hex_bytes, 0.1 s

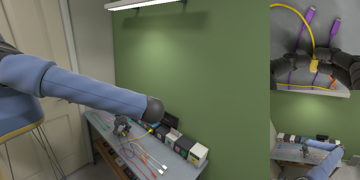R -90 795 876, 11 99 8, 83 -14 53, 7, tips 0 -18 157, 15 7 160, -15 15 159. Base. Camera 814, 1 41 91, 100 -1 0

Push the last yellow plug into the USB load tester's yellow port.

7FE81573081180E78AFFF800800800800800800800800800800800800
